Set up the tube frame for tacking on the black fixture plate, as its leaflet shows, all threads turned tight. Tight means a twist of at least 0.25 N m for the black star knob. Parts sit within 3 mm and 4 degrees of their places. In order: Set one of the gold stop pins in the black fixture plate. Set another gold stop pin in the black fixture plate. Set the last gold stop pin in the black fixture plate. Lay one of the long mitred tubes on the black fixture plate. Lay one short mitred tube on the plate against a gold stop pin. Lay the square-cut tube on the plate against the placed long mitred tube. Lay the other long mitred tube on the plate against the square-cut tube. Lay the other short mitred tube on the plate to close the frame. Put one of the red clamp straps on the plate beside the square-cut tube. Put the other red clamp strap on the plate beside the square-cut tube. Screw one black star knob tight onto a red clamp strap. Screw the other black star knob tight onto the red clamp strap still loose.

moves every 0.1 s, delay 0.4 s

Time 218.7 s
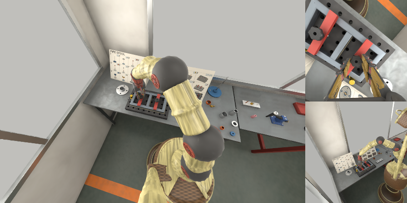C561 R474694372500600500405500468039e514557302

R500499499500550500500
R499499499500550500500
R499499499500548500500
R499499500500544499500
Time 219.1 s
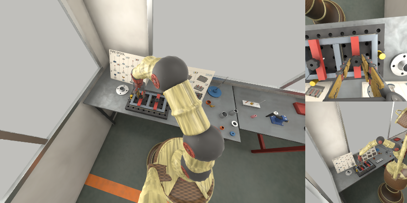C561 R474694372500600500407500538039e514557302

R499499500500538499500
R499499500500533500500
R499499500500527501500
R499499500500521501500
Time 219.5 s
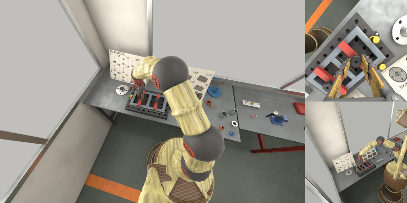C561 R474694372499600500452500588039e514557302

R499499500500512500500
hold
hold
R500499501500501501500
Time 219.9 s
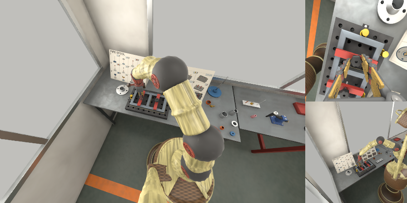C561 R474694372500600500493500600039e514557302

hold
hold
R500499501500507500500
R500499501500512500500
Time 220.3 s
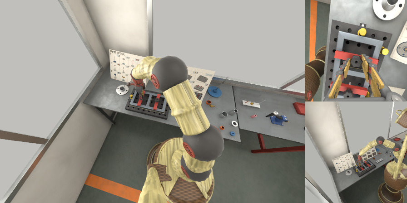C561 R474694372500600500500500600039e514557302

R500499501501511500500
hold
hold
hold
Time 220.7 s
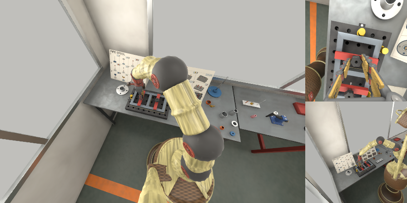C561 R474694372500600499505501600039e514557303

R501499501500507501500
R501499501500512501500
R501498500501511500500
R501498500501505500500
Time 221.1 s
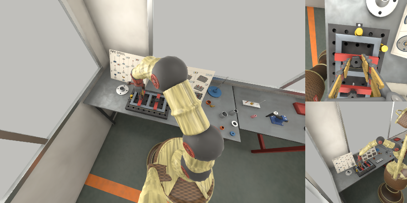C561 R474694372500600500512500599039e514557302

hold
hold
R502498500500510500500
R502498500500519500500
